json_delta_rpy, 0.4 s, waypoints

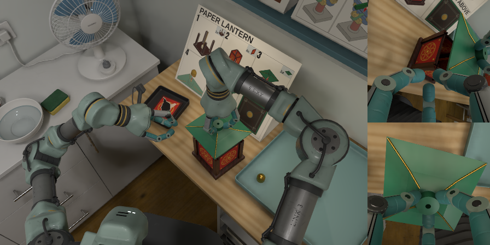R 506 -58 195, 0 0 -100, -82 -58 0, 23, tips 0 -20 145, 16 9 145, -17 10 145. L 488 84 167, 35 -68 -64, 29 -57 77, 14, tips 0 15 146, 13 -7 146, -13 -7 147. Base. Camera -32 -168 1033, 52 21 -83, 26 -96 -8

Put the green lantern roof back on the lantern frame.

{"right": {"position": {"x": 0.0, "y": 0.0, "z": -12.0}, "rotation": {"roll": -0.1, "pitch": 0.2, "yaw": 0.4}, "grip": 0.06, "thumb": {"thumb_x": -1.0, "thumb_y": 14.0, "thumb_z": -7.0}, "index": {"index_x": -13.6, "index_y": -9.9, "index_z": -7.5}, "middle": {"middle_x": 16.8, "middle_y": -11.1, "middle_z": -9.9}}, "left": {"position": {"x": -0.1, "y": 0.8, "z": 0.4}, "thumb": {"thumb_x": 0.0, "thumb_y": -0.4, "thumb_z": 0.2}, "index": {"index_x": 0.5, "index_y": 0.2, "index_z": 0.6}, "middle": {"middle_x": -0.3, "middle_y": -0.3, "middle_z": 0.2}}, "base": {"forward": 0.9, "left": -0.2, "turn_left": 0.0}}
